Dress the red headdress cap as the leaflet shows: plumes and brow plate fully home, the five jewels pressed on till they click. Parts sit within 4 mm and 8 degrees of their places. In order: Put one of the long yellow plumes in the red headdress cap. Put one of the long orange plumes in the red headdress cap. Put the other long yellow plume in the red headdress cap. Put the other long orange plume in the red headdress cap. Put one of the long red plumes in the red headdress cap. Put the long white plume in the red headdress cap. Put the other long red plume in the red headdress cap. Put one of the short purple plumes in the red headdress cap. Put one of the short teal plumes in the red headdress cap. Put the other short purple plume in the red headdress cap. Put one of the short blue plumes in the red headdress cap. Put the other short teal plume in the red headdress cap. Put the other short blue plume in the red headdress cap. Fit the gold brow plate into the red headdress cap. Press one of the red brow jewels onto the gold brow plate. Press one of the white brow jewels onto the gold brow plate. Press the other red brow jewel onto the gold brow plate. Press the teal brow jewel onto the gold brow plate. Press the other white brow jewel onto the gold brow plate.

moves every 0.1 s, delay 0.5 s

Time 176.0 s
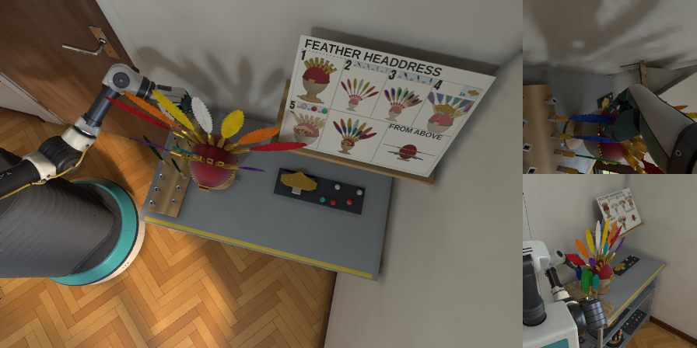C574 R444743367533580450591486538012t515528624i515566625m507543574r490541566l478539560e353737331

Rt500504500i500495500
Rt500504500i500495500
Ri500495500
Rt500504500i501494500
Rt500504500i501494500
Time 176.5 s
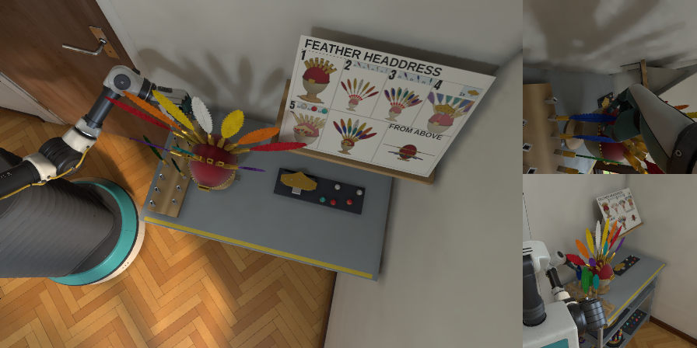C574 R444743367533580450591486538007t515531624i516562626m507543574r490541566l478539560e353737331

Rt500504500i501494500
Rt499504500
Rt500502500
Rt500503499i500494498
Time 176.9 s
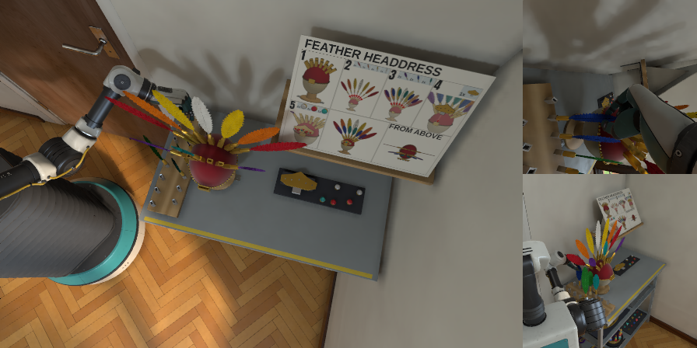C574 R444743367533580450591486538000t515535624i516557626m507543574r490541566l478539560e353737331

Rt501507497i501490496m500500498r500500497l501501498
Rt501511496i502488495m500500497
Rm500500497r500500497l501501497
Rt502512496m500500497r500500497
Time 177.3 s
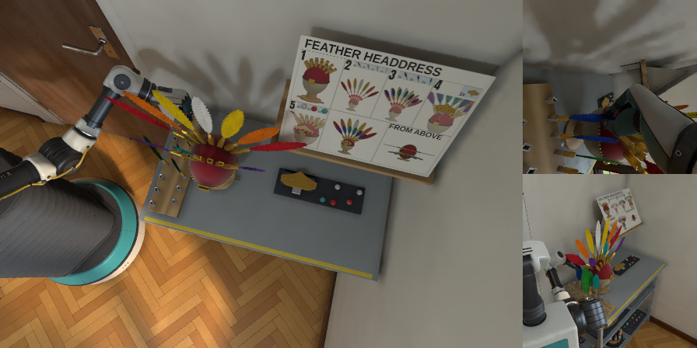C574 R444743367533580450591486538000t515538625i517553626m507543574r490541566l478539560e353737331

Rm500500497l500500498
Rm500500497r500500497l500500498
hold
R499493500m500500497r500501497l500501498
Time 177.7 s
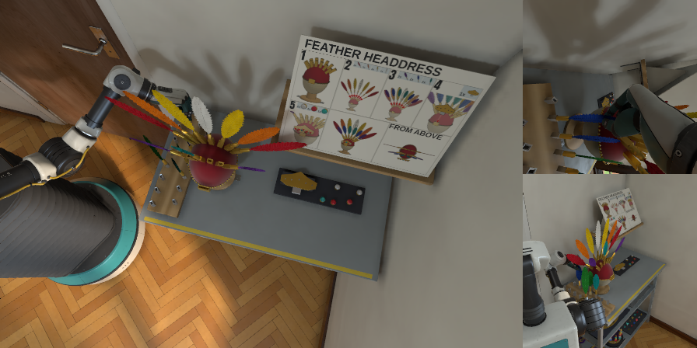C574 R444743367533580450591486538000t515538624i517551625m507544571r490541563l479540557e353737331

R499487500501501500500
R498484500m500500497r500501497l500501498
R498484500
R498484500
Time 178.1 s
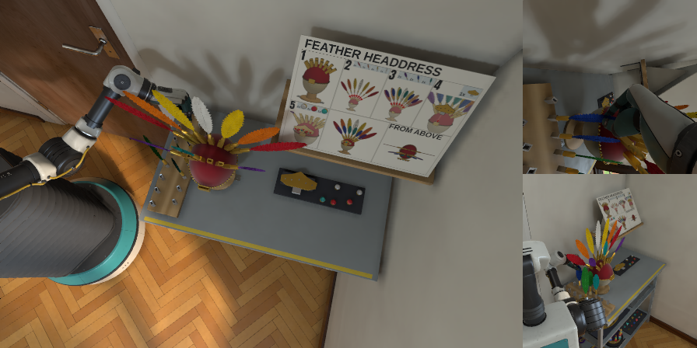C574 R444743367533580450591486538000t515538624i517551625m507544567r490541560l479540554e353737331

R499485500m500501498r500501499l500501499
R499491500
hold
hold
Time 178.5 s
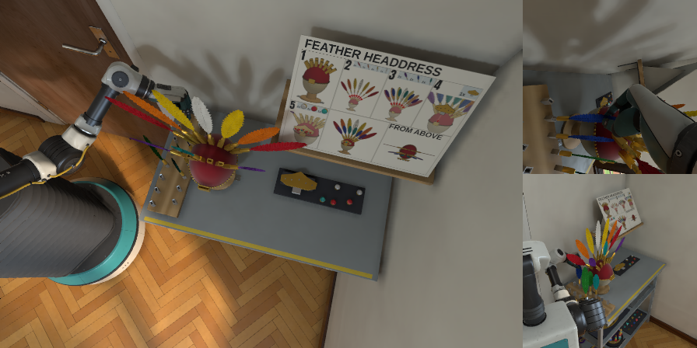C574 R444738367533581451592486537000t515538624i517551625m507544564r490542557l478541552e354735332

R498497499
hold
hold
B501506494
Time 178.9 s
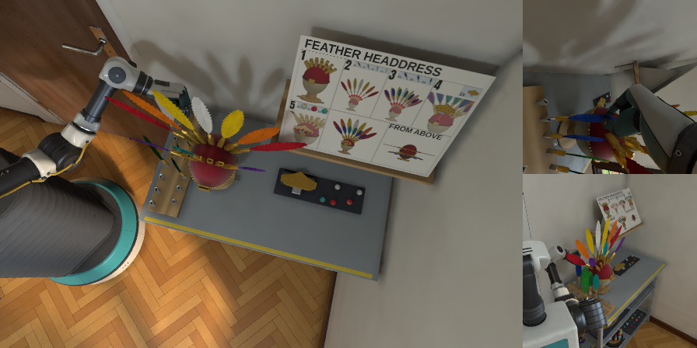C574 R444735367533581451592486537000t515538624i517551625m507545563r490542556l478542551e355733333

B502515484
B503520479
R496497503 B502515485
hold
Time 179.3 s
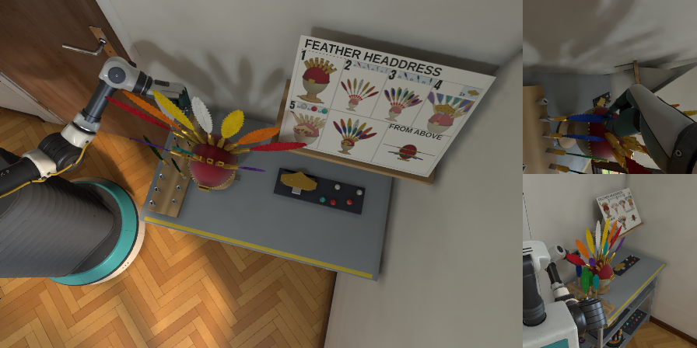C574 R444735367533581451592486537000t515538624i517551625m507545562r490542556l478542551e355733333

hold
hold
hold
hold
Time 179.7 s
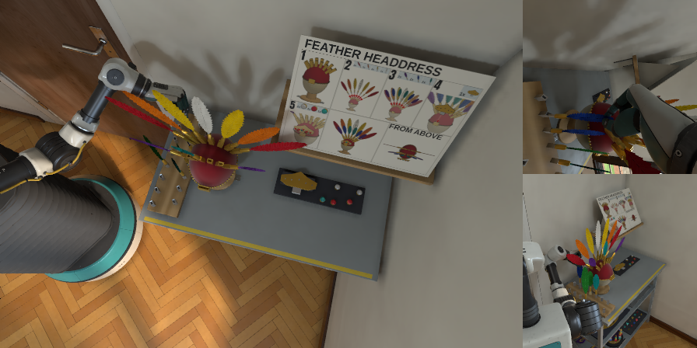C574 R442734364530580449593486533000t515538624i517551625m507545562r490542556l478542551e351733334

hold
hold
hold
hold
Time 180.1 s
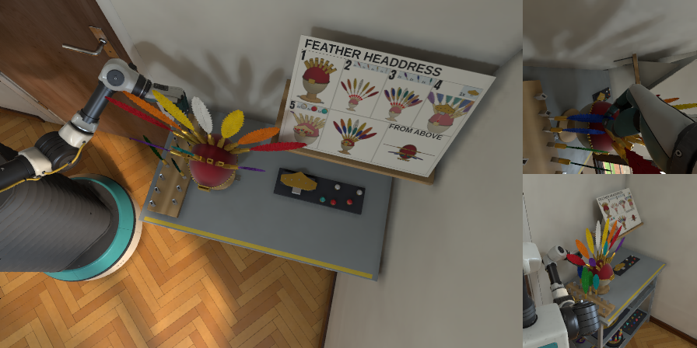C574 R444735363530581449593486533000t515538624i517551625m507545562r490542556l478542551e352733334

hold
R498495500
R498490500e500491500
R498483500e500483499
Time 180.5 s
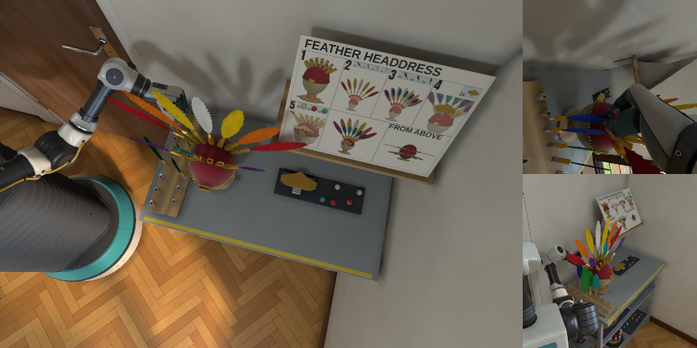C574 R443735364530581449593486533000t515538624i517551625m507545562r490542556l478542551e352733334

R498476500i501490497r499501499e500476498
R498474500e500474499
R499474500e500474499
R499478500e500476498
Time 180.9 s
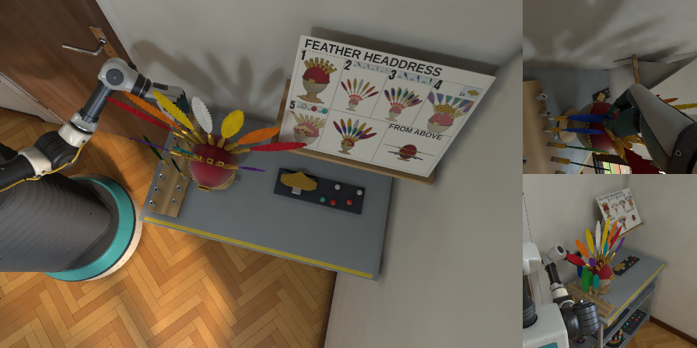C574 R443733363530581449593486533000t515538624i517551625m507545562r490542556l478542551e352732334

R499479500e499477498
R498481500e499478498
R498481500e499478498
R498479500e499477498
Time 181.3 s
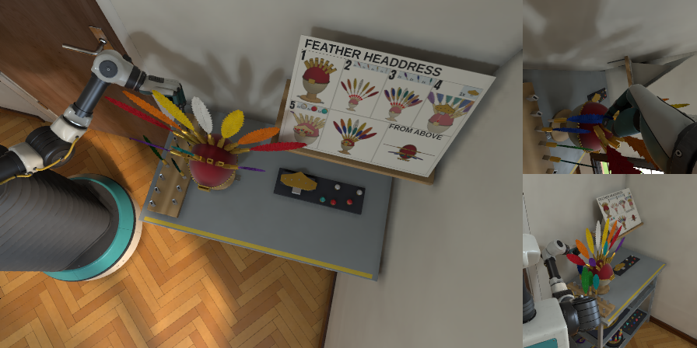C574 R443723363530581449593486533000t515538624i517551626m507545562r490543556l478542551e351721334

R499478500e500476498
R499479500e500477498
R498480500e500478498
R498480500e500478498
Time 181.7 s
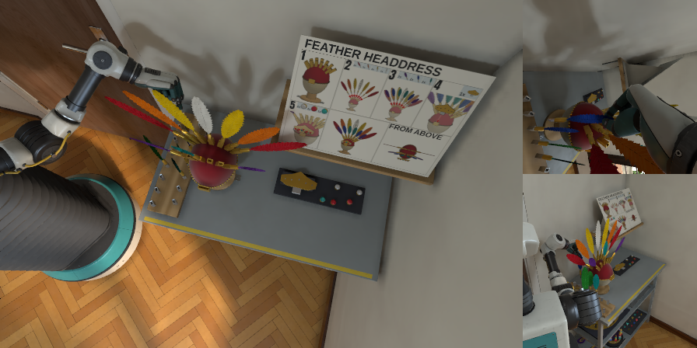C574 R443715363530581449593486533000t515538624i517551626m507545562r489543556l478542551e351711333

R498479500e500478499
R499480500e500479499
R499482500e500480499
R498485500e500482498
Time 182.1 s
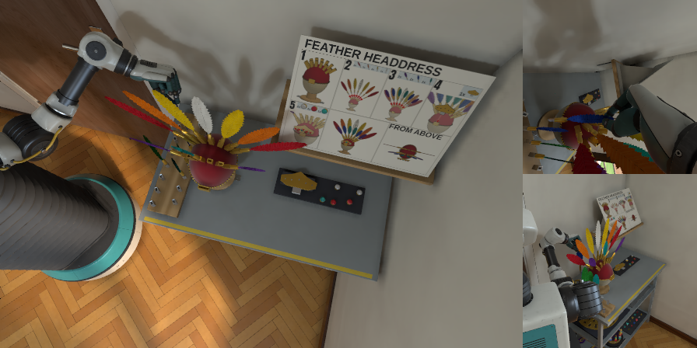C574 R443706363530581449593486533000t515538624i517551626m507545562r489543556l478542551e351701333

R498490500e499487498
hold
hold
hold
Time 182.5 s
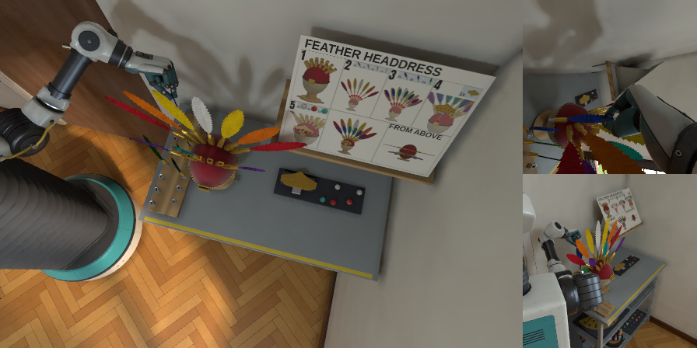C574 R443698363530581449593486533000t515538624i517551626m507545562r489543556l478542551e350692333

hold
hold
R497491499500498496500
R496485498500495493500
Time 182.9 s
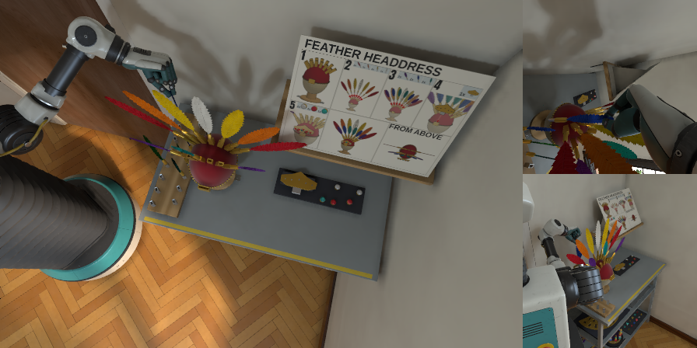C574 R443696363530581449593486533000t515538624i517551626m507545562r489543556l478542551e350689332

R495480497500493490500
R494476496499491487500
R492473495499491485500
R491471494499491485500
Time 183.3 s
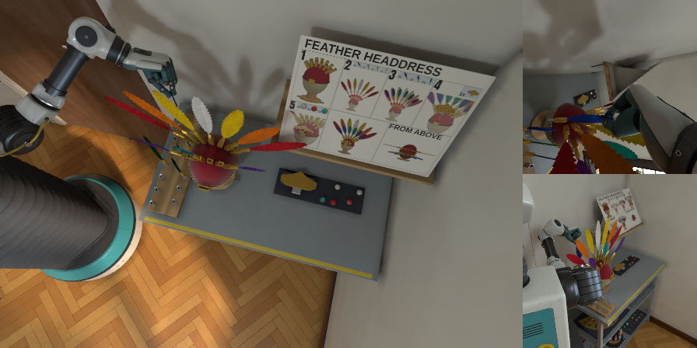C574 R443695363532580449593484534000t515538624i517551625m507545562r489543556l478542551e349690332

R491471493499490484500
R491472493499490484500
R490472493499491484500
R489471492499491484500
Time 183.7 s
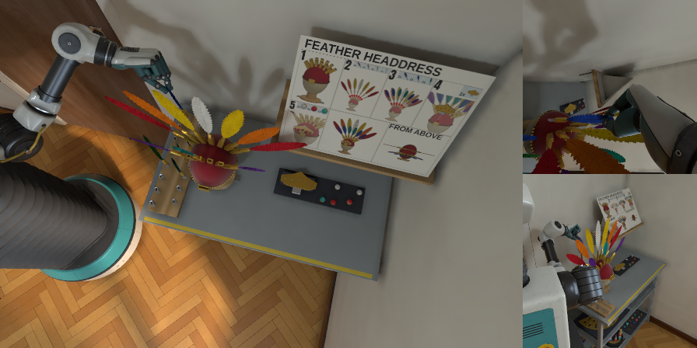C574 R442686362552572454584468545000t515538624i517551625m507545562r489543556l478542551e345698329

R487472491499491484500
R486471490499491483500t503512496
R486472489499492483500
R485473487499492483500
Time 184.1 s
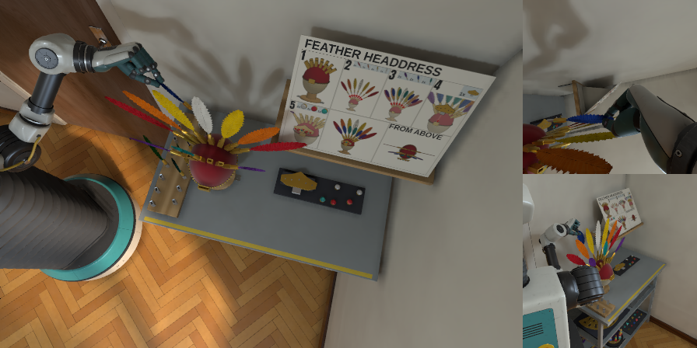C574 R439673359574557463566451556000t515538624i517551625m507545562r489543556l478542551e340705325

R483474484499492483500
R482474481498492483500
R481477476497493484500
R480481472497494487500
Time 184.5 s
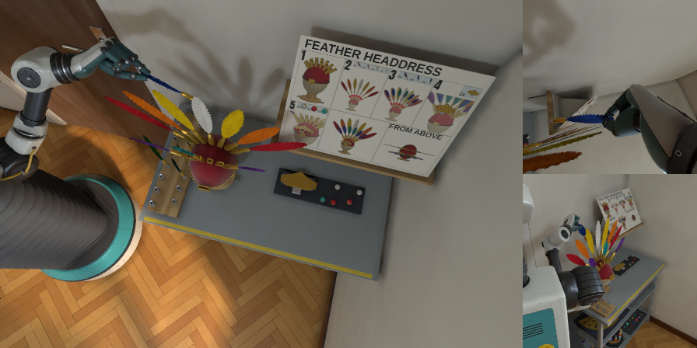C574 R434660355591533474542437565000t515538624i517551625m507545562r489543556l478542551e336712319

R482490469496494492500
R485500469495495497500
R491510473493495503500
R497517479492495508500
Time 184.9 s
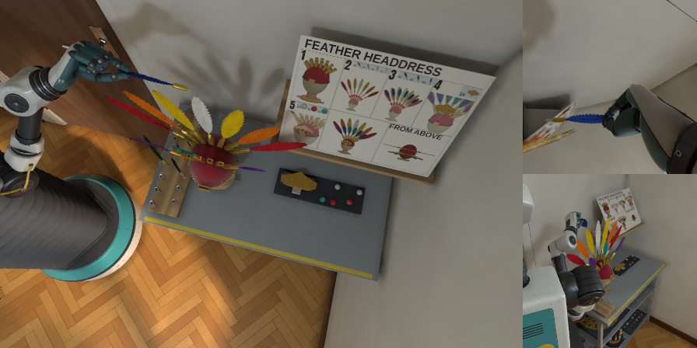C574 R428650348598512483521432570000t515538624i517551625m507545562r489543556l478542551e334718307

R502523485491495512500
R505526490491496514500
R506528493491496516500
R506530495491496516500
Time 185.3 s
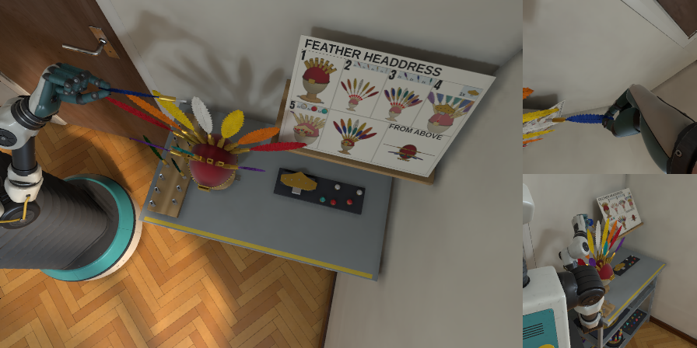C574 R422650335599506492510437577000t515538624i517551626m507545562r489543556l478542551e338722285

R507532495491497516500
R508533496492497515500
R509533498493498512500
R510532499495499509500
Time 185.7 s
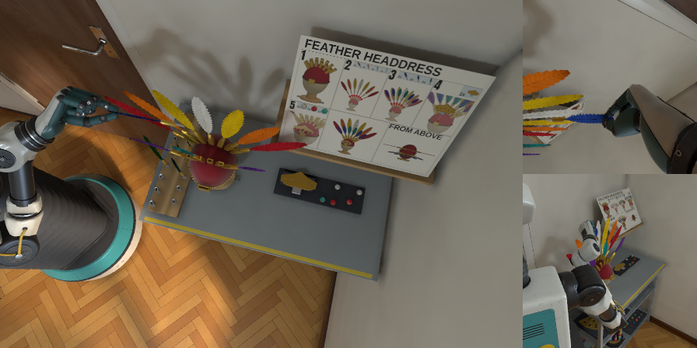C574 R424662329597525497516450585000t516538624i517551626m507545562r489543556l478542551e346717263

R508526500497500505500
R506518501499500502500
R503509502
hold
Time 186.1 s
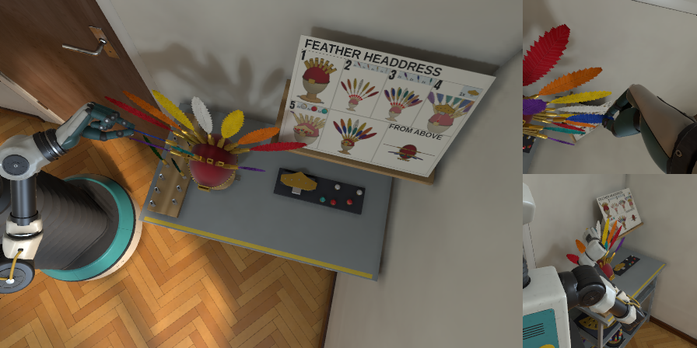C574 R429680327589546496522466592000t516538624i517551626m507545562r489543556l478542551e350710250

hold
hold
hold
hold
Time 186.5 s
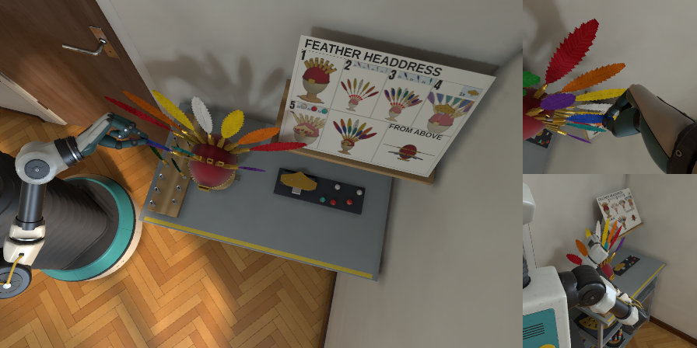C574 R431687327587548496522468592000t516538624i517551626m507545562r489543556l478542551e348710249

R499499502
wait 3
R500497502
R500496503
R499496504
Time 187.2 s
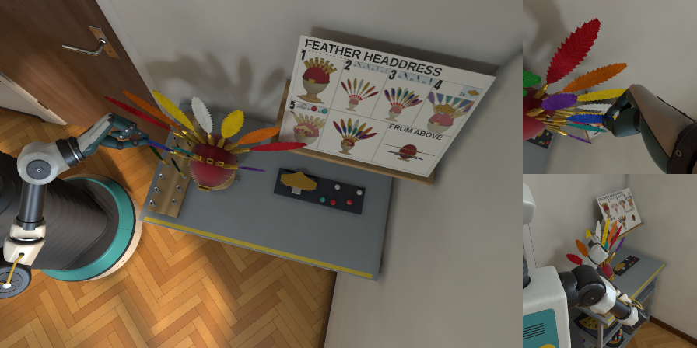C574 R431687327587549496522468592000t516538624i517551626m507545562r489543556l478542551e348711250

R499496504
hold
R500499502
R500501502
